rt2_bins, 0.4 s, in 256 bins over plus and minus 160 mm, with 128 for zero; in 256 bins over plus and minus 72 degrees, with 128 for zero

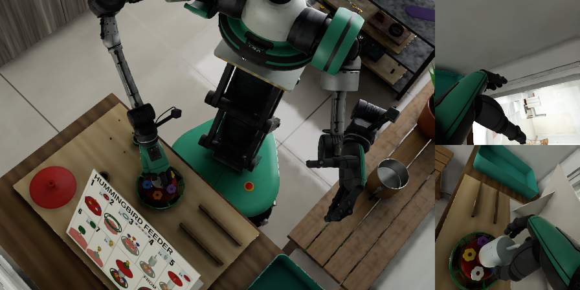R 480 -94 167, 1 -1 -100, 59 81 0, 65, tips 15 6 124, 24 86 125, 6 87 126, -10 40 66, -21 39 59. L 530 323 673, 83 -55 10, -55 -78 31, 96, tips 15 12 123, 21 -106 124, 4 -106 125, -13 -107 122, -28 -104 102. Base. Camera 1011 224 1628, -43 -13 -89, -47 88 10

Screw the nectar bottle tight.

0 126 129 127 128 128 179 80 128 128 128 128 128 128 128 128 128 128 128 128 128 128 128 128 128 128 128 128 128 0 128 128 128 128 128 128 128 128 128 128 128 128 128 128 128 128 128 128
